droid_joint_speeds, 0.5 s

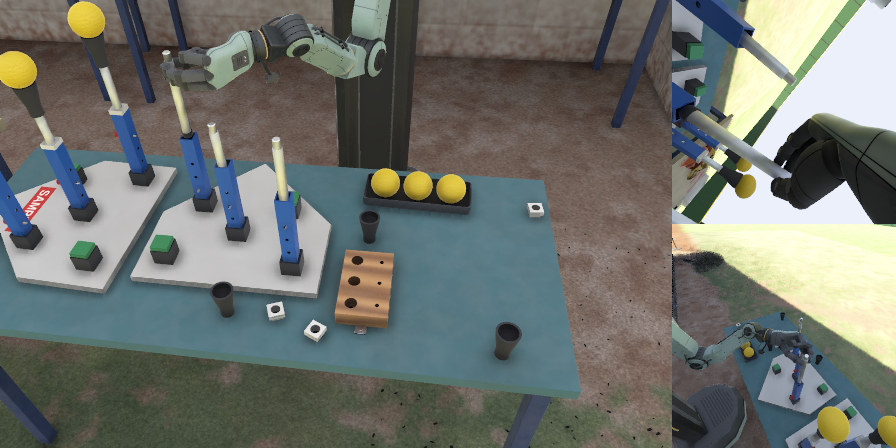R joints 39 11 117 -41 -47 -59, 458 -509 412, -25 -97 0, 97 -25 0, 14, tips 19 37 148, 30 70 150, 8 71 150, -13 52 67. Torso joints 626. Base. Camera 1535 -266 991, -71 5 -71, 10 99 -3

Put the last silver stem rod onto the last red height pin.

[0.00, -0.02, -0.03, -0.03, 0.04, 0.05, 1.00, 0.000, 0.000, 0.000, 0.000, 0.000, 0.000, 0.000, 0.000, 0.000, 0.000, 0.000, 0.000, 0.000, 0.000, 0.000, 0.000]
